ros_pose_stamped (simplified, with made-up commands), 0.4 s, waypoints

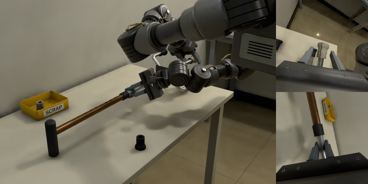R 517 224 74, 75 46 -47, 50 8 87, 18. L 474 -105 133, -11 -64 -76, -96 -14 26, 56. Base. Camera -341 1004 607, 66 -63 -42, -69 -72 0
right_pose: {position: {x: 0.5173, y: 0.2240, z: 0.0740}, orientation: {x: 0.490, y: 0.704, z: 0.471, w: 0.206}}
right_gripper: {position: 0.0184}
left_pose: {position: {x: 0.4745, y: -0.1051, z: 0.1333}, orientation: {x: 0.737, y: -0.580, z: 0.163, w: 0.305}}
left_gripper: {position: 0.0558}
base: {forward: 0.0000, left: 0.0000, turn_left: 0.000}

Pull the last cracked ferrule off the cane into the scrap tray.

right_pose: {position: {x: 0.5164, y: 0.2236, z: 0.0762}, orientation: {x: 0.487, y: 0.703, z: 0.474, w: 0.208}}
right_gripper: {position: 0.0001}
left_pose: {position: {x: 0.4738, y: -0.1052, z: 0.1337}, orientation: {x: 0.737, y: -0.580, z: 0.164, w: 0.306}}
left_gripper: {position: 0.0158}
base: {forward: -0.0001, left: 0.0000, turn_left: 0.001}
